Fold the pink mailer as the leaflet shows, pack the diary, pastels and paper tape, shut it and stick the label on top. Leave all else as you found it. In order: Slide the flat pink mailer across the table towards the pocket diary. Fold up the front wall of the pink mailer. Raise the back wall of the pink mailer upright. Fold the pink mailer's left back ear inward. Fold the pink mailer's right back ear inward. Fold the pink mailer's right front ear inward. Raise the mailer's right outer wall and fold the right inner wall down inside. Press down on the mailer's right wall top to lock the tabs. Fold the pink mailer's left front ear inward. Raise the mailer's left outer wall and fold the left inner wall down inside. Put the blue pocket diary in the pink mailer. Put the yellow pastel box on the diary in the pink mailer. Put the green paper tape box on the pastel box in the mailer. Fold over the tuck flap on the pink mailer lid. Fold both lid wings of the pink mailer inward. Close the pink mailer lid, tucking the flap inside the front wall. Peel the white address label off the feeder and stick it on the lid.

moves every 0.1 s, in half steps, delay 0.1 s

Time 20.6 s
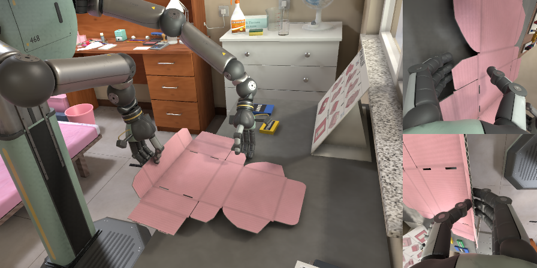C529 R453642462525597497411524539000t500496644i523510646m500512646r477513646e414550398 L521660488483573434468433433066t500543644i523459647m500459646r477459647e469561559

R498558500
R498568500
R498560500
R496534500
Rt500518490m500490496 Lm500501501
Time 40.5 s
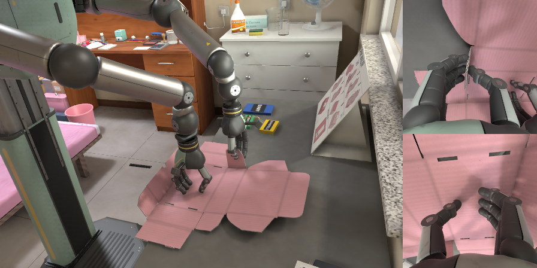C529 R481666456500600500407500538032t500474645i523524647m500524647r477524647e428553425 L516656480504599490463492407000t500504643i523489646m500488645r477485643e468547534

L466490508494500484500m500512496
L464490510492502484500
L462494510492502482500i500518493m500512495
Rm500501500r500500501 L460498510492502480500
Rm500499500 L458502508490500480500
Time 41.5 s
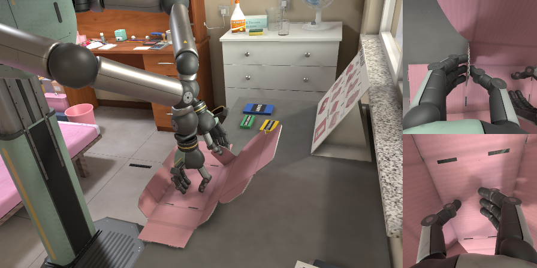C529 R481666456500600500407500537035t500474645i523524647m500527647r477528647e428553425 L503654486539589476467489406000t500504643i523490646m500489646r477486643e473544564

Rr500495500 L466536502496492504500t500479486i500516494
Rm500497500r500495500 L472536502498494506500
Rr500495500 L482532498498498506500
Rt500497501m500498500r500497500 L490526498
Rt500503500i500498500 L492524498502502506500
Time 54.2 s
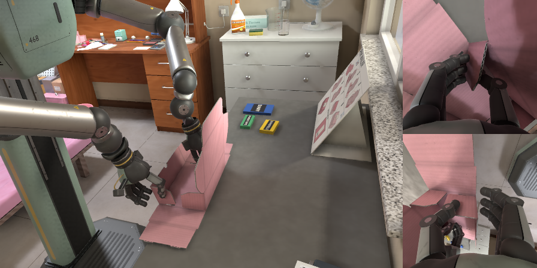C529 R453657439534594510408530527039t500471645i523528647m500528647r477528647e390553378 L495666479532594490545475414000t500505643i523492646m500489645r477487641e468562553

R514500544494526510500
R512502548498536510500e562514558
R508502546502546510500t500499500
R504502544504554510500
R502504540506556508500
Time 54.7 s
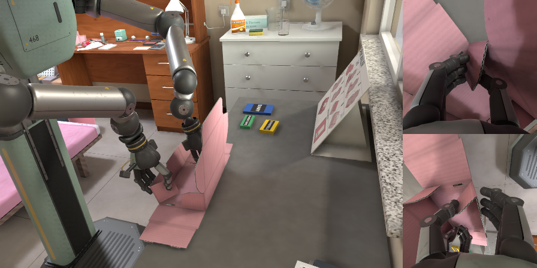C529 R457658451525597500417522551041t500469646i523528647m500528647r477529647e406557391 L495666479532594490545475414000t500505643i523492646m500489645r477487641e468562553

R502506538506554508500t500501500
R498504532506550506500
R496504526506546504500t500502499r500498499
R496502516504534502500r500497499
R500500508502518500500t500503499
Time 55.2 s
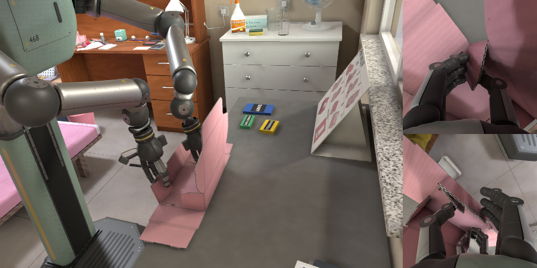C529 R456659459518598495449514585042t500469645i523528647m500528647r477529647e412563402 L495666479532594490545475414000t500505643i523492646m500489645r477487641e468562553

R500500502502506500500
hold
Rr500498500
R500490500500496500500t500498500i500503500m500503500r500501500
R498464502498488500500t500494500i500507500m500507500r500506501e516466498
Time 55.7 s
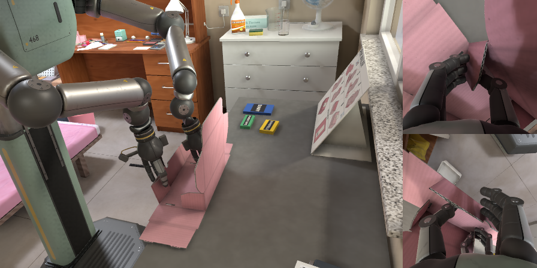C529 R456659460517598495455512589040t500470645i523528647m500528647r477528646e412564403 L495666479532594490545475414000t500505643i523492646m500489645r477487641e468562553

R496446502496482500500t500489500i500510500m500510500r500511500e520452494
R494448500496476502500t500485500i500511500m500511500r500514500
R482466492496470494500t500489500
R460486474500466476500t500495500m500504500r500504500 L494518500500500500500
R446502460504466464500
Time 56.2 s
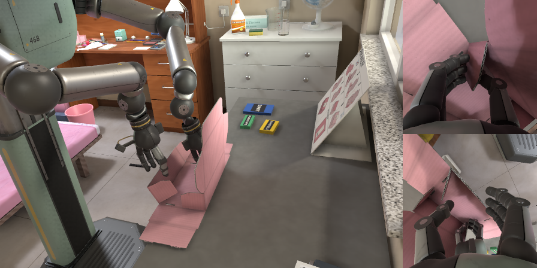C529 R454648461520598495440516578064t500458645i523539647m500539647r477542647e414556400 L495666479532594489545475414000t500505643i523492646m500489645r477487641e468562553

R450506462506476466500t500501500r500498500
R462504470504486472500
R470504476502490476500e396522443
R472506478504490476500e382522447
R470508474504490476500e380514453
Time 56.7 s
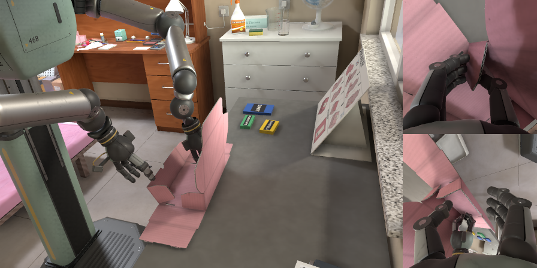C529 R444649452546588504432533566066t500457645i523541647m500541647r477541647e388559379 L495666479532594490545475414000t500505643i523492646m500489645r477487641e468562553

R472510468502490476500e384516467
R476516466500492476500e398520481
R476520466500494476500e414522493
R474526462502494474500e422522498
R470544452502494466500
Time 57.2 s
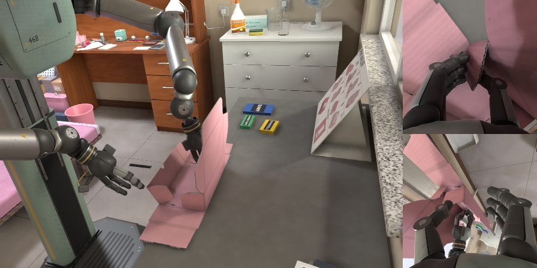C529 R436653443565576509436547561066t500457645i523541647m500541647r477541647e355565371 L495666479532594490545475414000t500505643i523492646m500489645r477487641e468562553

R466564442500496462500
R472570448502496464500
R482572460504496468500
R496576472504498472500
R506580478504500478500
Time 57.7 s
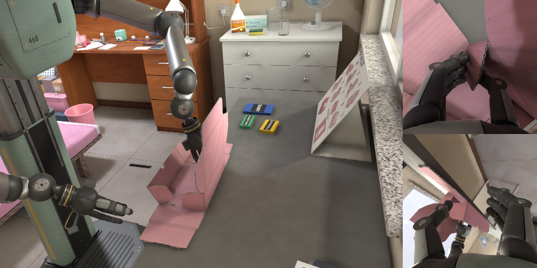C529 R430668430583555513449562560066t500457645i523541647m500541647r477541647e348574375 L495666479532594490545475414000t500505643i523492646m500489645r477487641e468562553

R510570482504500484500
R510556486504500488500
R506528494502500494500
R500508500
hold
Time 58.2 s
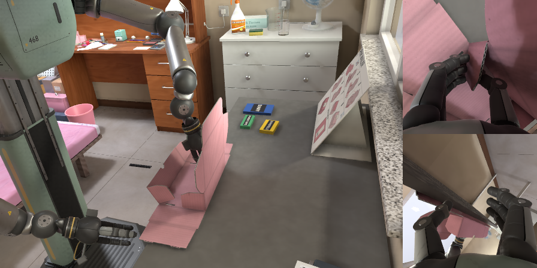C529 R431684426590541515459567562066t500457645i523541647m500541647r477541647e350588386 L495666479532594490545475414000t500505643i523492646m500489645r477487641e468562553

R500500502
R508500498e512500500
R534500488e524498500
R560502480
R564502478
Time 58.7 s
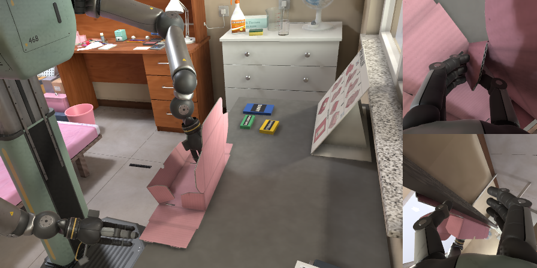C529 R434684425590541515459567562066t500457645i523541647m500541647r477541647e352588386 L495666479532594490545475414000t500505643i523492646m500489645r477487641e468562553

R550496482
R526476492498500504500
R508452498498500506500
R500432502498500508500
R500420506496502510500
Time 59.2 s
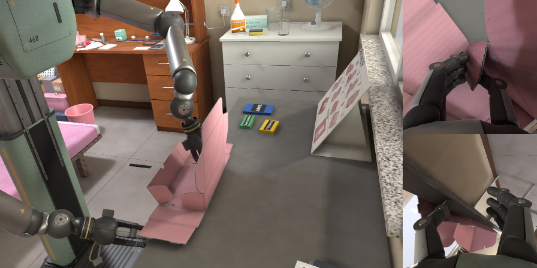C529 R445679421589544515457567561066t500457645i523541647m500541647r477541647e356583382 L495666479532594490545475414000t500505643i523492646m500489645r477487641e468562553

R504412520492502516500e494432456
R508414534488502518500e502440466
R514438546484504520500
R516466552482506520500
R520482558480508516500
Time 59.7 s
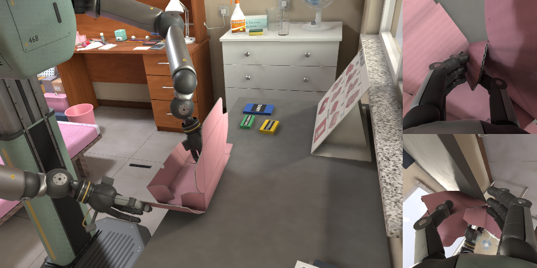C529 R446659427582557508449565557065t500457645i523541647m500541647r477541647e355569373 L495666479532594490545475414000t500505643i523492646m500489645r477487641e468562553

R522490556480508514500
R522492550484506510500
R522488540488506504500
R520488530492504500500
R522486522494502498500
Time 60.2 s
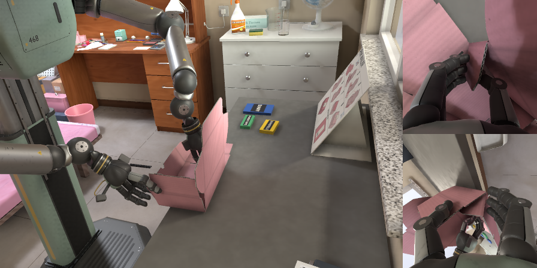C529 R452655440575566492446568550066t500457645i523541647m500541647r477542647e368577380 L495666479532594490545475414000t500505643i523492646m500489645r477487641e468562553

R520486516494502490500e532514520
R516486512492502482500
R512486510490504474500
R510486510490504474500r500497500
R510492514492500490500r500496500
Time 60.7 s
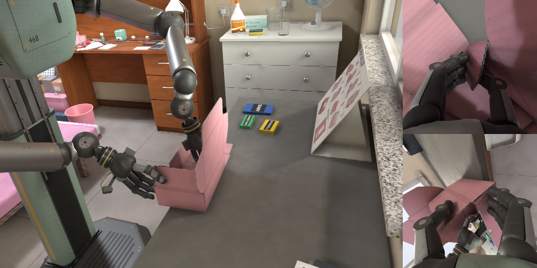C529 R456652443581557487454576546066t500457645i523541647m500541647r477543647e374582386 L496666479532594490545475414000t500505643i523492646m500489645r477487641e468562553

R516496520494496506500
R520498526496494516500r500496500
R522502528496492520500r500496500
R522508526494490520500t500501500
R520516522494488518500t500501500r500496500
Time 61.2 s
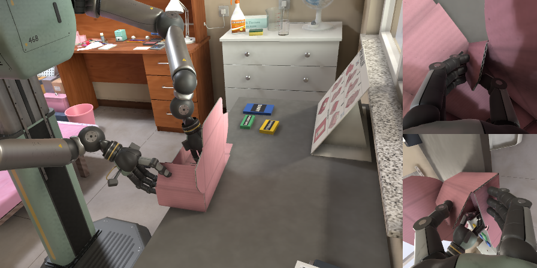C529 R459651448578561487448576540066t500457645i523541647m500541647r477542647e378582388 L496666479532594490545475414000t500505643i523492646m500489645r477487641e468562553

R518518514496488520500
R516518508500490524500r500497500
R514516502502492526500
R510512498500488526500
R508510496496484528500r500499500e486538528
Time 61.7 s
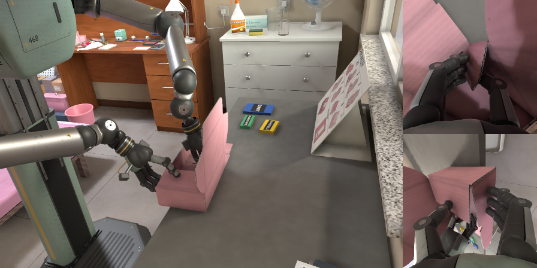C529 R462655452566575492430564532066t500457645i523541647m500541647r477539646e373584387 L496666479532594490545475414000t500505643i523492646m500489645r477488641e468562553

R498508492492474526500
R486504486486458522500r500500501
R482502482482446518500r500502500
R484502480484440516500t500502500i500498500
R492502478488432510500i500497500
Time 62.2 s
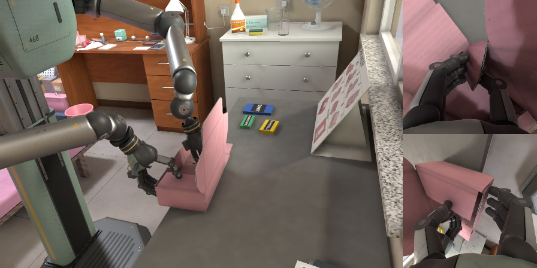C529 R461655450550586502414550500067t500456645i523543647m500541647r477539647e373586389 L496666479532594489545475414000t500505643i523492646m500489645r477488641e468562553

R502502474492426506500t500503500r500501500
R510504474498422500500
R516504476504422492500i500499500
R520506480512426486500t500504500i500501500
R520510486520428482500i500501500
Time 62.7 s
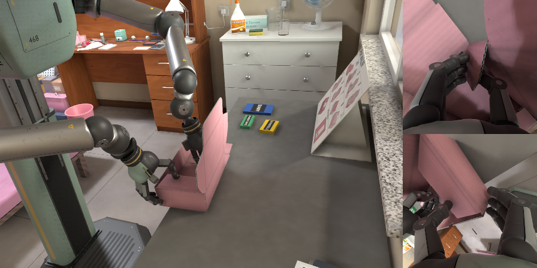C529 R461656444539588528434548442068t500457645i523540647m500543647r477541646e374575381 L496666479532594489545475415000t500505643i523492646m500489645r477488641e468562553

R520512490522436478500
R522512492522448476500
R518510496516466482500
hold
R512502506t500502500
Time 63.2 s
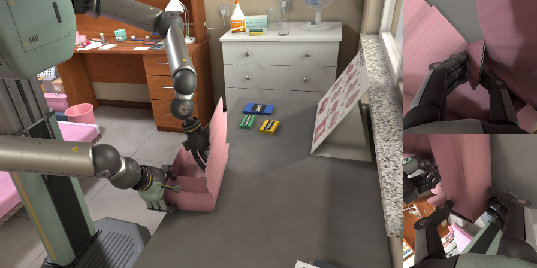C529 R465658442529574560479567429067t500458645i523541647m500542646r477540646e377573381 L496666479533594490546475415000t500505643i523491646m500489645r477490641e468563553

R510502508502500496500r500501501 L488518498
Rm500498500
hold
R508502506498498496500m500497501r500501502
R508498502488494496500t500501500m500496501
